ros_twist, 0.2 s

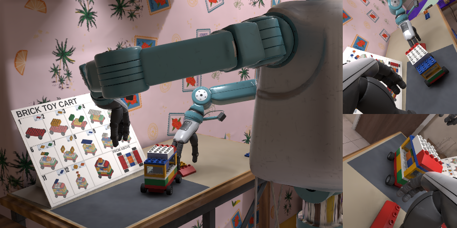R 494 -33 49, 0 0 -100, 3 100 0, 75, tips 15 2 124, 24 92 125, 7 92 125. L 460 280 208, 0 1 -100, -50 86 0, 42, tips 15 -18 124, 24 -76 126, 6 -75 126. Base. Camera -529 1146 585, 66 -72 -23, -74 -67 -2

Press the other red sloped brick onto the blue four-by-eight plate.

right_twist: {linear: {x: -0.008, y: -0.004, z: -0.074}, angular: {x: 0.00, y: 0.00, z: 0.02}}
right_gripper: {position: 0.074}
right_thumb: {thumb_x: 0.000, thumb_y: 0.000, thumb_z: 0.000}
right_index: {index_x: 0.000, index_y: 0.000, index_z: 0.000}
right_middle: {middle_x: 0.000, middle_y: 0.000, middle_z: 0.000}
left_twist: {linear: {x: 0.000, y: 0.000, z: 0.000}, angular: {x: 0.00, y: 0.00, z: 0.00}}
left_gripper: {position: 0.043}
left_thumb: {thumb_x: 0.000, thumb_y: 0.000, thumb_z: 0.000}
left_index: {index_x: 0.000, index_y: 0.000, index_z: 0.000}
left_middle: {middle_x: 0.000, middle_y: 0.000, middle_z: 0.000}
cmd_vel: {linear: {x: 0.000, y: 0.000}, angular: {z: 0.00}}
